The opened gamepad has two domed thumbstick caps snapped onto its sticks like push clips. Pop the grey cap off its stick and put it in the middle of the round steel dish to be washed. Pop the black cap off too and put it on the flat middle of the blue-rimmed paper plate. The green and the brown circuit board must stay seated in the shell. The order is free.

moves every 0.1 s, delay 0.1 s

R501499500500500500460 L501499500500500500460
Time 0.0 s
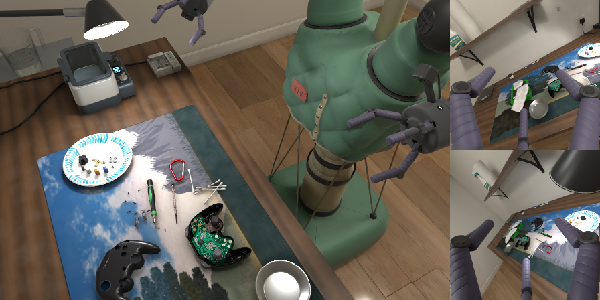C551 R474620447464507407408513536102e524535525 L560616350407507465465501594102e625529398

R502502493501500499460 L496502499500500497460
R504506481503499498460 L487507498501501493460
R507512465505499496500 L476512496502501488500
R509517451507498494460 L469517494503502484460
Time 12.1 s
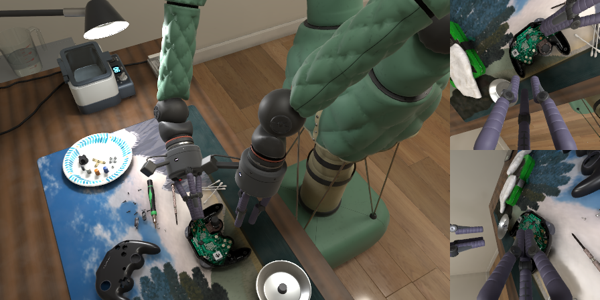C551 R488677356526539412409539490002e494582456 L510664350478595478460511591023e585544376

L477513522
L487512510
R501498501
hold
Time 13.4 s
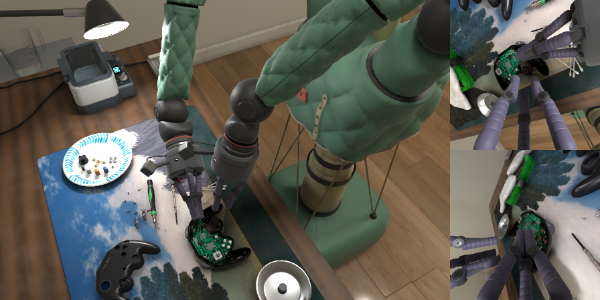C551 R488677356526539412409539490002e494582456 L500668359477595478459511591023e576548379

R509512498 L494525495
R508513499500500501500 L494524495
R507511500 L496519497
R505509501 L497514498
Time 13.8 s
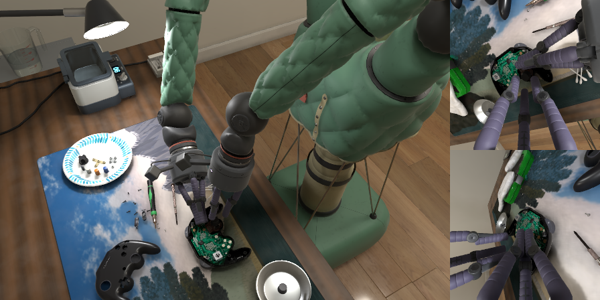C551 R490681355526539412409539490002e494585454 L498675357477595478459511591023e572554377

R503510501 L498509499
R501512502 L498506499
R501511502
hold
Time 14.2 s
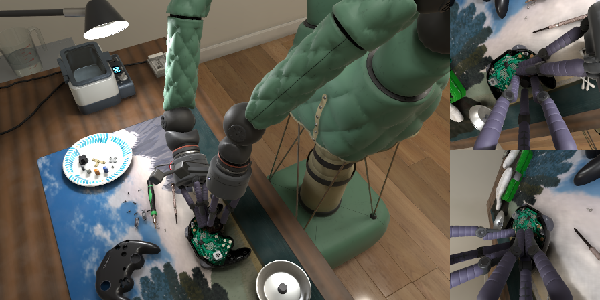C551 R491684355526538411408538489002e494587454 L497680356477595478459511591023e570557376

hold
L500499500500500500477
hold
hold
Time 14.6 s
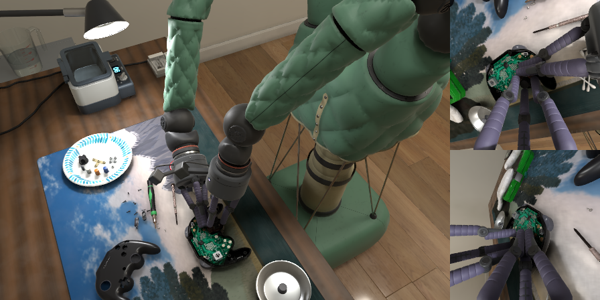C551 R491684355527537411409539489002e494589454 L497680356477595478459511591023e570558376

hold
hold
hold
hold
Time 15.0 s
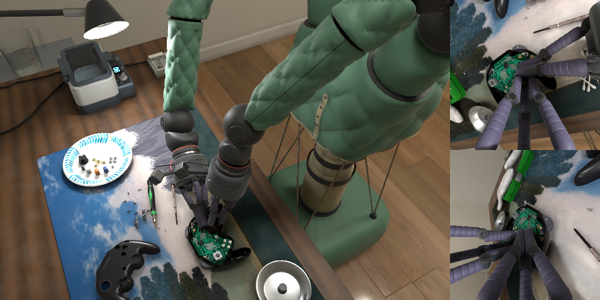C551 R491684355527536411409539488002e494589454 L497680356477595478459511591015e570558376

L500495500
L500490501
L500485501
L501481501
L501483500
